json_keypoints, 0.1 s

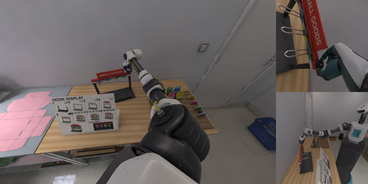R 533 -639 238, 4 -26 -97, 99 15 0, 13, tips 14 26 124, 16 64 124, 6 44 72, -10 40 64, -21 39 58. Base. Head -56 46. Camera 37 -74 732, 39 -57 -72, -82 -57 0
{"arm": {"points": [527.9, -608.2, 354.2, 516.4, -641.2, 238.2, 548.8, -636.5, 238.3], "thumb": [14.2, 26.0, 123.8], "index": [15.5, 63.8, 124.2], "middle": [6.0, 43.7, 71.7], "ring": [-9.5, 40.1, 63.6], "little": [-21.1, 38.8, 57.6]}, "base": [0.0, 0.0, 0.000], "head": [-0.970, 0.802]}

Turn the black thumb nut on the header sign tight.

{"arm": {"points": [533.6, -607.3, 355.0, 523.0, -638.0, 239.0, 543.1, -638.4, 239.0], "thumb": [19.2, 65.0, 106.8], "index": [21.5, 29.8, 108.2], "middle": [6.0, 43.7, 68.7], "ring": [-9.5, 40.0, 60.6], "little": [-20.1, 39.8, 54.6]}, "head": [-0.968, 0.801]}
